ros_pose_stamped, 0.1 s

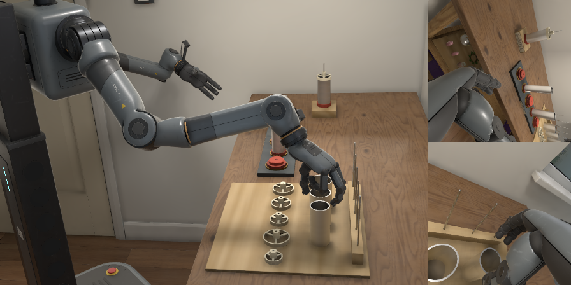R 338 -804 140, -1 1 -100, 26 -96 -1, 63, tips 17 7 124, 27 86 125, 6 87 125, -13 40 67. L 632 95 137, -33 -94 3, -68 26 68, 96, tips 17 13 122, 29 -106 123, 6 -107 125, -18 -107 121. Base. Camera -513 -1656 821, 50 76 -41, 81 -58 -8
right_pose: {position: {x: 0.3375, y: -0.8036, z: 0.1402}, orientation: {x: -0.991, y: -0.133, z: 0.003, w: 0.003}}
right_gripper: {position: 0.0627}
right_thumb: {thumb_x: 0.0167, thumb_y: 0.0073, thumb_z: 0.1237}
right_index: {index_x: 0.0272, index_y: 0.0865, index_z: 0.1249}
right_middle: {middle_x: 0.0056, middle_y: 0.0866, middle_z: 0.1249}
right_ring: {ring_x: -0.0131, ring_y: 0.0403, ring_z: 0.0668}
left_pose: {position: {x: 0.6324, y: 0.0952, z: 0.1367}, orientation: {x: 0.583, y: -0.381, z: 0.169, w: 0.697}}
left_gripper: {position: 0.0960}
left_thumb: {thumb_x: 0.0169, thumb_y: 0.0126, thumb_z: 0.1220}
left_index: {index_x: 0.0291, index_y: -0.1060, index_z: 0.1235}
left_middle: {middle_x: 0.0056, middle_y: -0.1069, middle_z: 0.1246}
left_ring: {ring_x: -0.0180, ring_y: -0.1070, ring_z: 0.1210}
base: {forward: 0.0000, left: 0.0000, turn_left: 0.000}

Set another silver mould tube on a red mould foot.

right_pose: {position: {x: 0.3376, y: -0.8037, z: 0.1320}, orientation: {x: -0.991, y: -0.133, z: 0.003, w: 0.002}}
right_gripper: {position: 0.0598}
right_thumb: {thumb_x: 0.0168, thumb_y: 0.0093, thumb_z: 0.1237}
right_index: {index_x: 0.0272, index_y: 0.0845, index_z: 0.1249}
right_middle: {middle_x: 0.0056, middle_y: 0.0836, middle_z: 0.1249}
right_ring: {ring_x: -0.0131, ring_y: 0.0403, ring_z: 0.0669}
left_pose: {position: {x: 0.6321, y: 0.0953, z: 0.1368}, orientation: {x: 0.583, y: -0.381, z: 0.169, w: 0.697}}
